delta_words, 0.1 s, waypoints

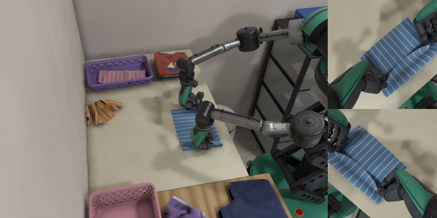R 153 991 1035, 68 73 5, -69 66 -31, 0, tips 15 42 124, 23 51 126, 4 49 126, -13 46 122, -28 49 110. L 186 987 844, 63 75 19, 77 -64 -3, 0, tips 13 -37 125, 18 -50 125, 4 -50 126, -13 -47 122, -28 -49 109. Base. Camera 1772, 0 69 72, 100 0 0

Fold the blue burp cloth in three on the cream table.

R right 0 tipleft 1 open 1t503524489i496485493m501492495l500500500 L right 0 tipaway 0 open 1t505473488i502515494m501507496l500500500 B500500500
